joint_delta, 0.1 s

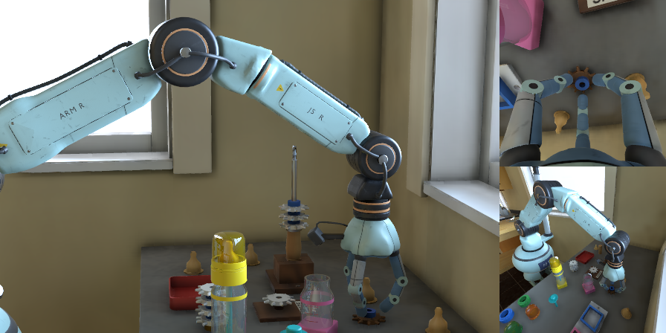R joints 4 45 70 2 55 -48, 595 -46 810, 0 1 -100, 74 67 1, 36, tips 0 -26 146, 22 13 146, -22 13 147. Torso joints 200. Camera 77 -1182 1261, 26 95 -18, 96 -27 0

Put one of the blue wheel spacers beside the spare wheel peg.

R500500500500500500490t500505500i496498500m504498500
